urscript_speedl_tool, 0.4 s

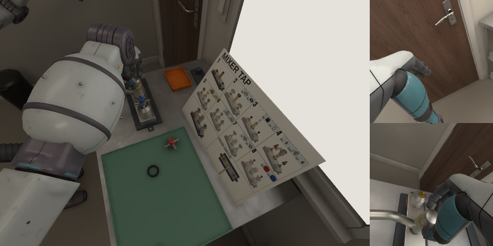R -180 473 481, 0 100 0, 3 0 100, 41, tips 22 27 153, 35 89 154, 8 88 154. L -436 412 995, 0 100 0, -91 0 -41, 119, tips 22 14 152, 30 -130 154, 6 -130 154. Base. Camera 618, 2 85 52, 100 -2 0

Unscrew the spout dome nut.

speedl(in_tool([0.001, 0.000, 0.001, 0.01, 0.02, 1.43]), a=5) # right
rq_move(167) # right
set_thumb([0.000, 0.000, 0.000]) # right
set_index([-0.002, 0.001, 0.000]) # right
set_middle([0.003, 0.001, 0.000]) # right
speedl(in_tool([0.000, 0.000, 0.000, 0.00, 0.00, 0.00]), a=5) # left
rq_move(0) # left
set_thumb([0.000, 0.000, 0.000]) # left
set_index([0.000, 0.000, 0.000]) # left
set_middle([0.000, 0.000, 0.000]) # left
set_base([0.000, 0.000, 0.000])
